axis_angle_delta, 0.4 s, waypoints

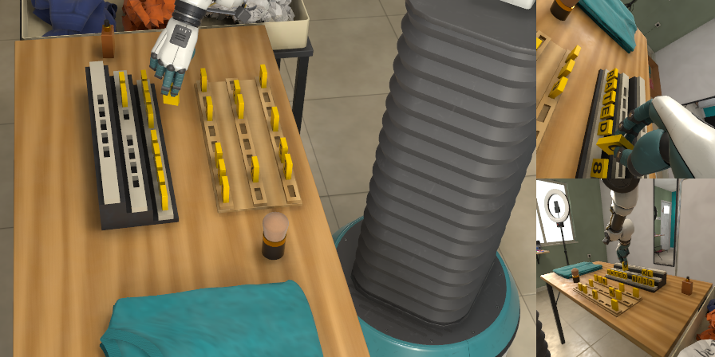R 365 -528 149, 8 -24 -97, 95 32 0, 6, tips 15 35 124, 24 57 126, 7 57 126, -10 42 56, -22 42 51. Base. Camera 1541 267 1322, -64 -30 -71, -48 87 6

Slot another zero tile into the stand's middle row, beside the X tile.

position: 2.0 -5.6 0.9; rotation: -0.01 0.00 -1.00 39.5; gripper: 0.0; thumb: 0.2 1.3 -0.4; index: -0.1 -0.6 -0.2; middle: -0.1 -0.6 -0.3; ring: 0.0 0.0 0.0; little: 0.0 0.0 0.0
